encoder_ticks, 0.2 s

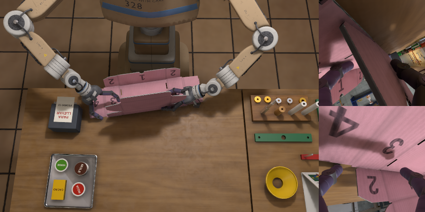R joints 87 47 -108 99 -32 2 10, 465 -178 829, 28 55 -78, -68 70 24, 95, tips 0 -57 146, 0 55 146. L joints 74 41 -107 91 -9 20 -57, 430 70 830, 13 -87 -48, 91 -8 40, 60, tips 0 39 146, 0 -38 147. Torso joints 457. Base. Camera 859 46 2103, -31 0 -95, -1 100 0
3038,2587,820,3176,1687,2070,2161,95,0,-57,146,0,55,146,2885,2511,826,3079,1948,2279,1398,60,0,39,146,0,-38,147,457,0,0,2048

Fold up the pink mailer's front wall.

3029,2616,824,3232,1686,2027,2194,94,0,-56,146,0,55,147,2875,2508,815,3077,1951,2262,1375,82,0,34,146,0,-65,146,456,0,0,2048
